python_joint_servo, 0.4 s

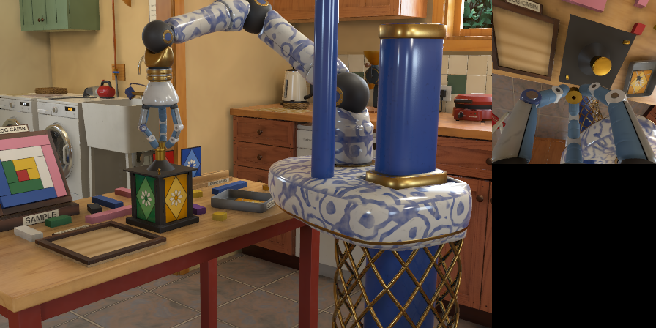R joints -21 52 79 99 -55 78 -164, 221 430 223, 4 -3 -100, 9 -100 3, 20, tips 0 -17 146, 15 9 146, -16 9 146. Torso joints 573. Base. Camera -1143 913 441, 87 -46 -19, -46 -89 0
arm.servo_j([-0.363, 0.905, 1.370, 1.734, -0.952, 1.353, -2.855])
arm.gripper.move(0.020)
arm.move_thumb(0.000, -0.017, 0.146)
arm.move_index(0.015, 0.009, 0.146)
arm.move_middle(-0.016, 0.009, 0.146)
torso.move(0.573)
base.move(0.000, 0.000, 0.000)

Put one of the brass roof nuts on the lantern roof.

arm.servo_j([-0.403, 0.949, 1.350, 1.738, -1.009, 1.327, -2.949])
arm.gripper.move(0.005)
arm.move_thumb(0.000, -0.009, 0.142)
arm.move_index(0.006, 0.002, 0.141)
arm.move_middle(-0.005, 0.003, 0.140)
